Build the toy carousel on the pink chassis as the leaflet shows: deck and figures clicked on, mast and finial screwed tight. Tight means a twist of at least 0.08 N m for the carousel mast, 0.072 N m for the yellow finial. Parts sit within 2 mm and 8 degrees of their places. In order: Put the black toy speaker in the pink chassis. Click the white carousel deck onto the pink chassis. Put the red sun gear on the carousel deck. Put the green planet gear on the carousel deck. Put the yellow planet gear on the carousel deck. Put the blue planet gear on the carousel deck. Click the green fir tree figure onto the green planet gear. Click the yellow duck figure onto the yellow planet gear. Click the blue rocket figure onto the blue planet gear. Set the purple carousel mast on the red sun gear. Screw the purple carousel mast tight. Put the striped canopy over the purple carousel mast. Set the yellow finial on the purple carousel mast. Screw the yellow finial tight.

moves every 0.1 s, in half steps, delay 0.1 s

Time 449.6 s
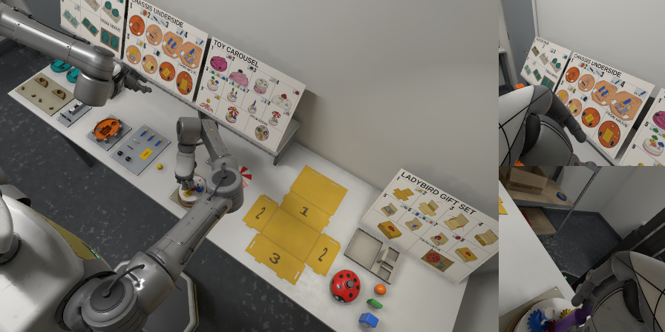C561 R459771380497600500494499400024t515530635i526570636m507570636r489543571e497694336 L430686425554579530549500413015t515471634i516427635m507453580r489457571e342605398

R502498498502390496500e466448532
R502498498502392496500
R502496498502392496500
R502496498502406498500
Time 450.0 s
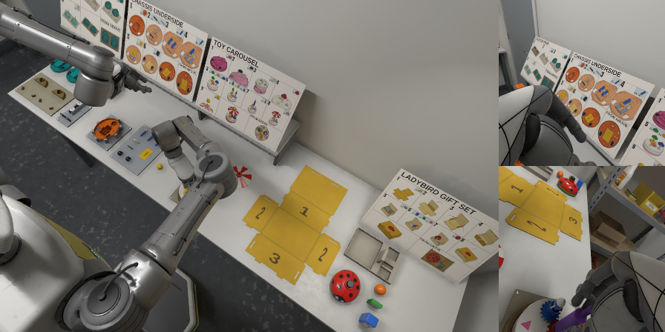C561 R460771380498600499573501432024t515530635i526570636m507570636r489543571e491681343 L429686425554579530549500413015t515471634i516427635m507453580r489457571e342605398

R502496496500444498500
R502496496500480500500
R500498498
hold
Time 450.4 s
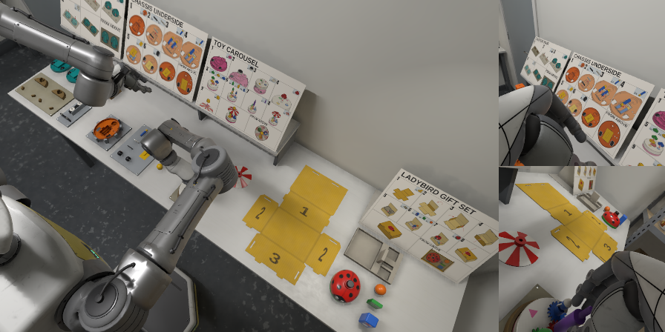C561 R460770380498600499588501453024t515530635i526570636m507570636r489543571e491678343 L430686425554579530549500413015t515471634i516427635m507453580r489457571e342605398

Rt501503500i500497500m500497500
Rt501506500i500494500m500494500
Ri500494500
Rt501505500i500494500m500494500
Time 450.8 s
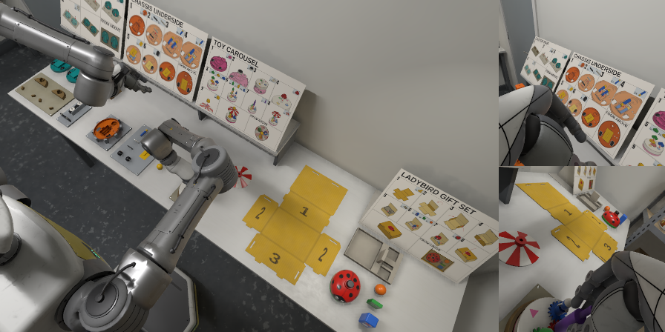C561 R460770380498600499588501452015t516534635i526565636m507565636r489543571e491678343 L429686425554579530549500413015t515471634i516427635m507453580r489457571e342605398

Rt500499500i500494500m500494500
Rt500502499i499498499m500498499
Rt501512496i499496498m499496497r500500499
Rt502521493i498494497m499494496r500500497
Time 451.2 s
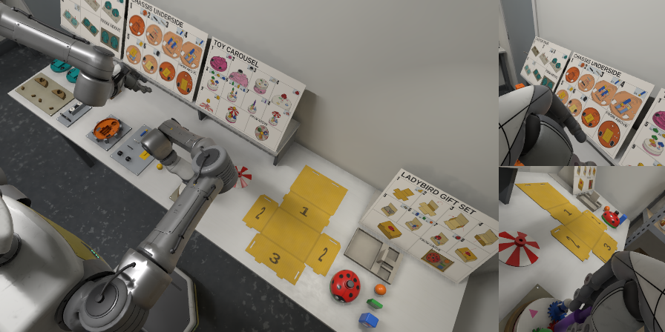C561 R460770380498600499588501452013t516533635i526562636m507563636r489543571e491678343 L430686425554579530549500413015t515471634i516427635m507453580r489457571e342605398

Rt503525491i498490496m499491495r500500497
R500500496t502522492r500500497
R502500496500514500500t502521493i498489496m500490496r500500497
R502500496500554500500t502521493r500500497
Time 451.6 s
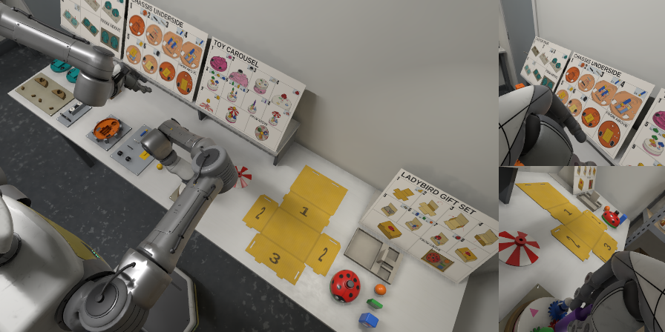C561 R460771380498600499586501449010t516536634i526563635m507562635r489543567e491678343 L429686425554579530549500413015t515471634i516427635m507453580r489457571e342605398

R502500496500592500500t502521493r500500497
R500502498498608500500t502521492r500501497
R500502498498612500500t502522492r500501497
R500500496498612500500t502522492r500501497
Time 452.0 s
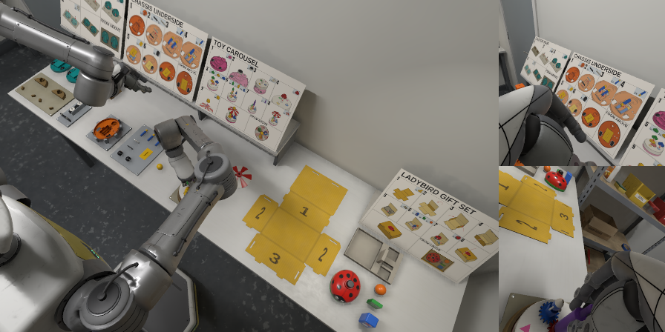C561 R460771380498600499542500409010t516536634i526563635m507563635r489544563e491685342 L430686425554579530549500413015t515471634i516427635m507453580r489457571e342605398

R502500496500612500500t502521492r500501498
R502500496500612500500t502521492
R502500496500612500500t502521492r500502499
R502500496498612500500t501521492
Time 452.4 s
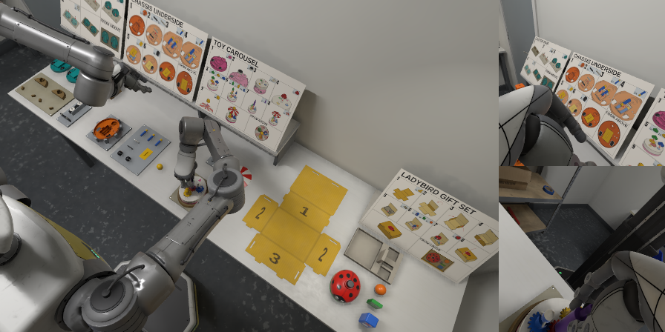C561 R460771380499600499455499411010t516536634i526563635m507563635r489546561e501696333 L430686425554579530549500413015t515471634i516427635m507453580r489457571e342605398

R500500496500612500500t501521493
R500500496500614500500t501521493
R502500496500608502500t501521492
R502500496500590502500t501522492
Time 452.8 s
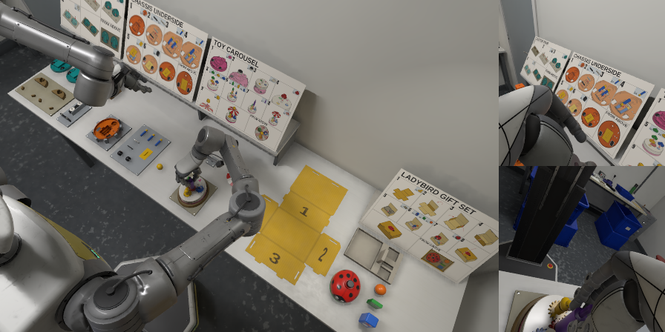C561 R460771380500600499405499470010t516536634i526562635m508563635r489547560e515701317 L430686425554579530549500413015t515471634i516427635m507453580r489457571e342605398

R500500496502574502500t501521492
R500500498502566500500t501521492
R500500498502564500500t501521492
R500500498500564500500t501521493
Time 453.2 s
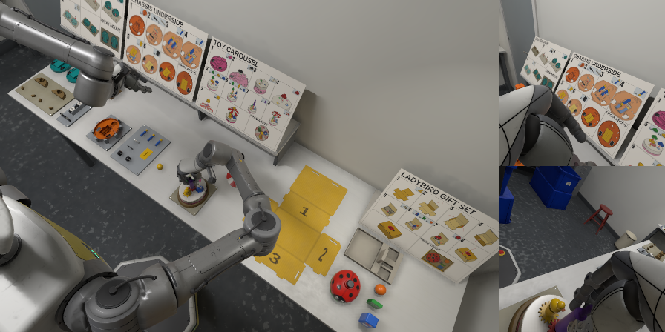C561 R460771380499600499401500513010t516536634i526562635m508563635r489547560e522702309 L430686425554579530549500413015t515471634i516427635m507453580r489457571e342605398

R500500496500558502500t501521493
R500498498502534502500t501521493m498489495
Rt501521493i498491497m498488494
Rt501521493i498492497
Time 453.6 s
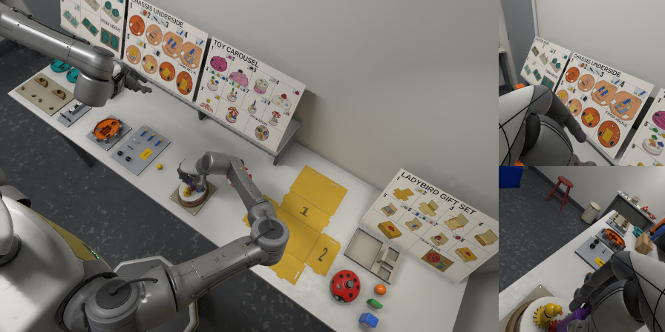C561 R460771380498600499410499543010t516537634i526561635m506564636r489547560e527699302 L430686425554579530549500413015t515471634i516427635m507453580r489457571e342605398

R500500498500502500500t501520493
Rt501520493
Rt501520493
Rt500513496i498494498m500492497
Rt500503499i500499499m500498499
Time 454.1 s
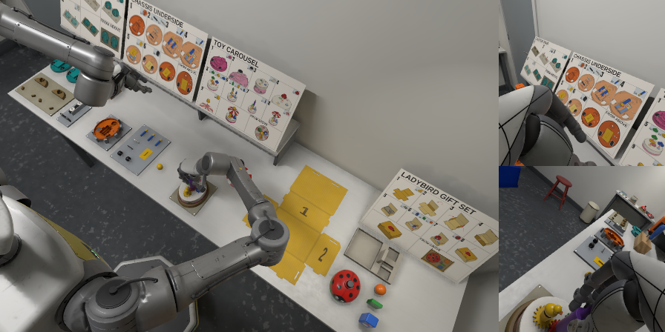C561 R460771380498600499410499544012t516536634i527563635m506566636r489547560e527699302 L430686425554579530549500413015t515471634i516427635m507453580r489457571e342605398

Rt500499500i500501500m500501500
hold
Rt500499500i500501500
Ri500501500m500501500
Rt499497500i500504500m500504500
Rt499495500i500507500m500506500r500498504
Rt499496500i499507500m500504500r500499506
Rt500499500i499503500m500501499r500499506
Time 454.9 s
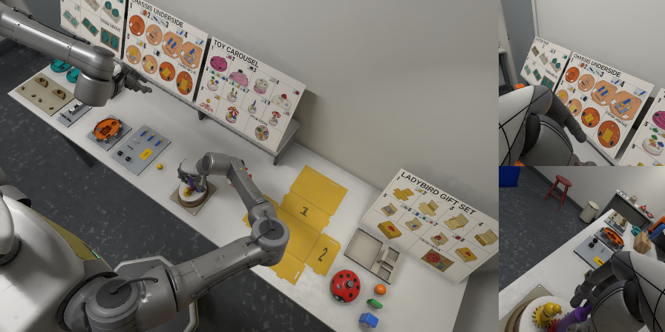C561 R460771380498600499410499544022t515532634i527569635m506571636r489545563e527699302 L430686425554579530549500413015t515471634i516427635m507453580r489457571e342605398

Rr500499506
hold
Rm501500500r500499503
Rr500499502
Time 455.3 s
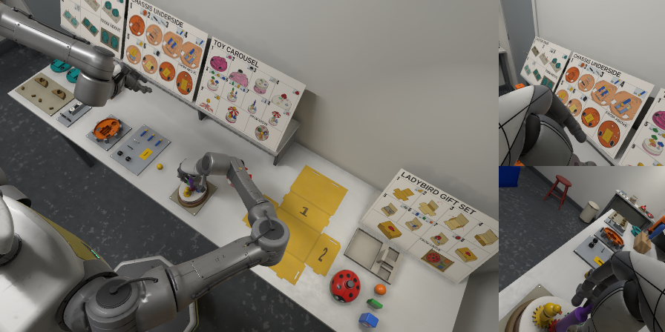C561 R460771380498600499410499544023t515531634i526570635m507570635r489544571e527699302 L430686425554579530549500413015t515471634i516427635m507453580r489457571e342605398

hold
R498492498
R498472498
R500452498
R500444498
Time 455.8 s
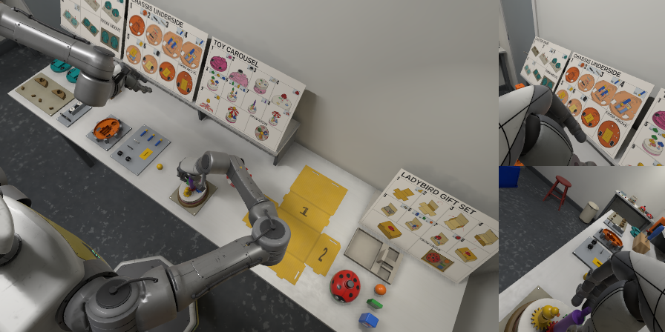C561 R460766380498600499410499544023t515531634i526570635m507570635r489543571e528696302 L430686425554579530549500413015t515471634i516427635m507453580r489457571e342605398

R498442498
R500436500
R498438498
R498462498
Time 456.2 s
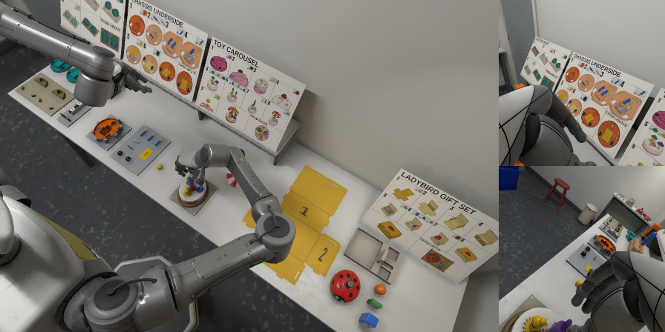C561 R460754380498600499410499544023t515531634i526570635m507570635r489543571e530688302 L430686425554579530549500413015t515471634i516427635m507453580r489457571e342605398

hold
hold
hold
Rt500497500i500503501m499498499
Rt498487502i498515503m499488491
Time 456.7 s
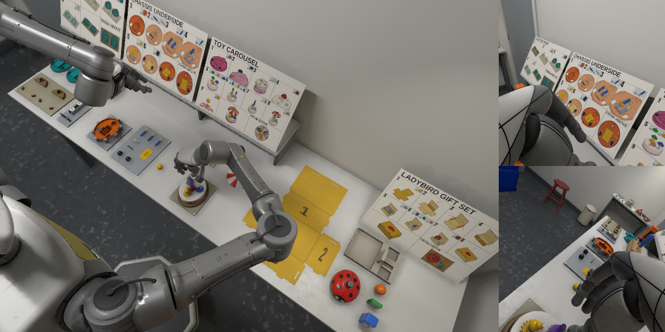C561 R460752380498600499410499544023t515531634i526570635m507570635r489543571e530688302 L430686425554579530549500413015t515471634i516427635m507453580r489457571e342605398

Rt495473502i497530502m499477471
Rt495466499i494533499m500481460
Rt496472496i494525496m501493461
Rt498485497i494512497m501499476
